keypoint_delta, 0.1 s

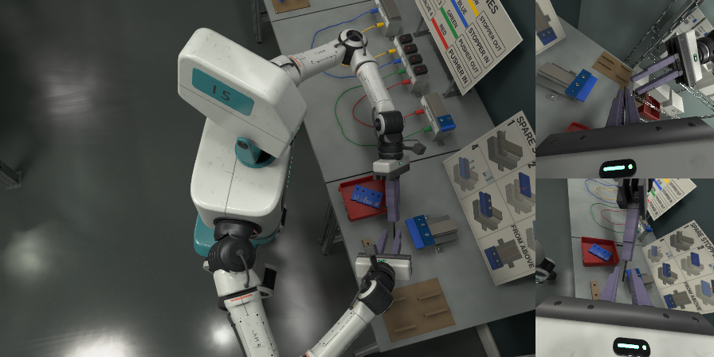R 304 1245 371, 34 58 73, 92 -36 -15, 24. L 315 1248 425, 8 59 -80, -62 -60 -51, 4. Base. Camera 1432, -2 92 40, 100 3 0

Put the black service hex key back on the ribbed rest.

R507512515500499499500499499 L500500500503503503498497498 B500500500
